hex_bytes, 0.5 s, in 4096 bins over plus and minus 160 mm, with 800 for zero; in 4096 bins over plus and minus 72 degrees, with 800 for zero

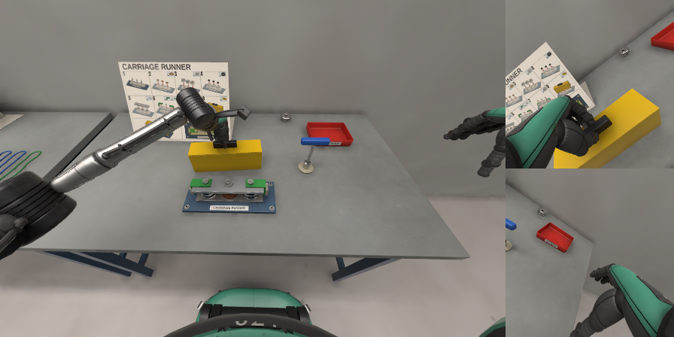R 487 268 279, 0 100 1, 17 -1 99, 96, tips 15 -12 123, 21 106 124, 4 106 125, -13 107 122, -28 104 102. L -97 376 438, 4 100 4, -1 4 -100, 9, tips 16 -34 124, 21 -58 127, 4 -58 125, -12 -57 122, -28 -54 109. Base. Camera 1289, 0 76 65, 100 0 0

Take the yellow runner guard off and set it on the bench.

8008008008008008000008008008008008008008008008008008008008008008007F780481E809804801D957F0A0C90581A6888A77FD7688397FD79A8237FD7E1800800800800
